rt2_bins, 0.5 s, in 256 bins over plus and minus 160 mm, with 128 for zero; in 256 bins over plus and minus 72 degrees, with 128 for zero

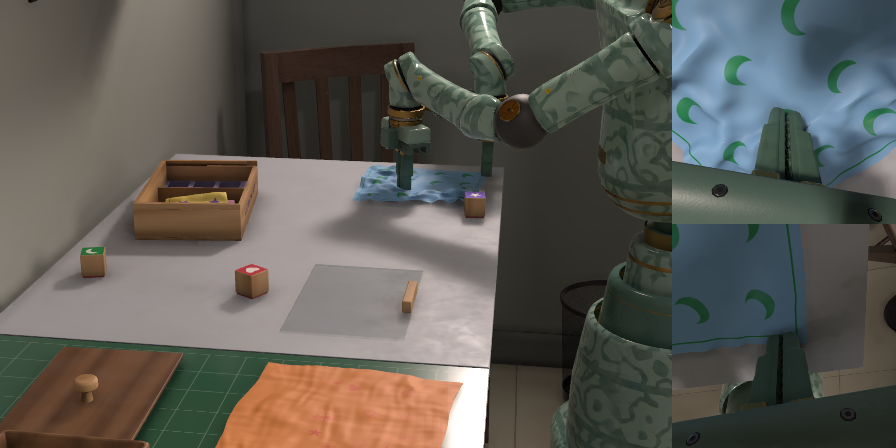R 350 -145 13, 1 0 -100, -6 -100 0, 2. L 518 -50 13, 1 -2 -100, -46 89 -2, 2. Base. Camera 603 2002 650, 2 -94 -33, -100 -2 0

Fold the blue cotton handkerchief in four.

0 128 128 144 128 128 128 161 128 128 144 128 128 129 170 128 128 128
